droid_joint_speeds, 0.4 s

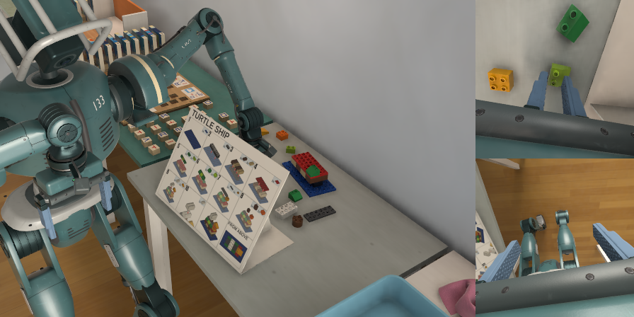R joints 116 40 -87 120 -62 97 -98, 330 -124 1112, 0 0 -100, 0 -100 0, 110. L joints 53 115 -101 119 -101 43 -3, 162 514 798, 0 1 -100, -19 -98 -1, 23. Torso joints 387. Base. Camera 1105 -446 1795, -59 57 -57, 69 73 1

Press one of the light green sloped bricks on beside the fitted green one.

[0.00, 0.00, 0.00, 0.00, 0.00, 0.00, 0.00, 0.00, -0.01, -0.04, -0.03, -0.02, -0.03, -0.04, 0.03, 0.80, 0.000, 0.000, 0.000, 0.000]
